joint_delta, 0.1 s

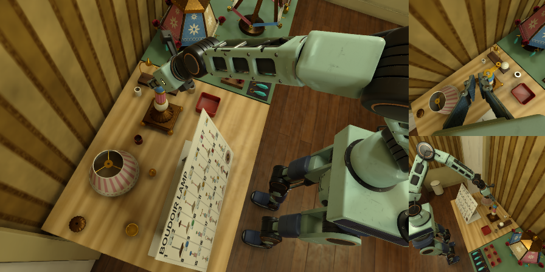R joints -32 41 -42 102 42 17 -9, 672 -55 281, 52 -21 -83, -40 -92 -1, 10. Torso joints 444. Base. Camera 457 373 929, 3 -43 -90, -95 -30 11

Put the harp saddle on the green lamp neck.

R508504511502504490495498
